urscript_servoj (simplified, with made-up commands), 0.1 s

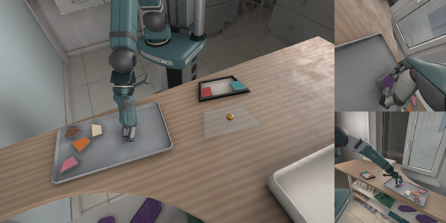R joints -27 21 110 7 -30, 573 260 11, 26 -20 -94, 63 77 1, 25, tips 16 19 106, 16 75 107, 6 44 69. Torso joints 491. Base. Camera 735 601 530, -46 -42 -78, -58 81 -9
servoj([-0.4753, 0.3738, 1.9266, 0.1187, -0.5202])
rq_move(188)
set_thumb([0.016, 0.019, 0.106])
set_index([0.016, 0.075, 0.107])
set_middle([0.006, 0.044, 0.069])
set_torso([0.491])
set_base([0.000, 0.000, 0.0000])

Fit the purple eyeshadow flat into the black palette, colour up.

servoj([-0.4605, 0.3859, 1.8904, 0.1910, -0.2878])
rq_move(193)
set_thumb([0.016, 0.020, 0.107])
set_index([0.016, 0.073, 0.108])
set_middle([0.006, 0.044, 0.068])
set_base([0.000, 0.000, 0.0003])
